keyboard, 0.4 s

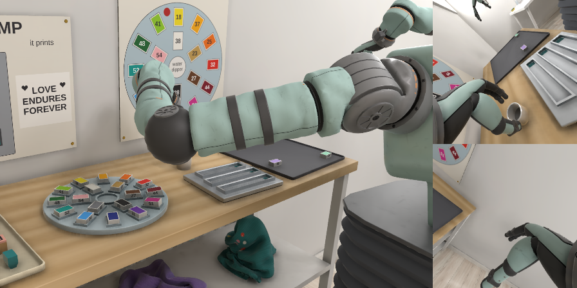R 435 190 1299, 0 100 0, -55 0 84, 81, tips 13 -10 103, 18 89 104, 3 90 105. L -58 349 1013, 0 100 0, -61 0 -79, 48, tips 12 -9 104, 17 -69 105, 3 -70 105. Base. Camera 1199, 2 31 95, 100 -5 0

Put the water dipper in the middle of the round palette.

L> a1 f15 k1 q1
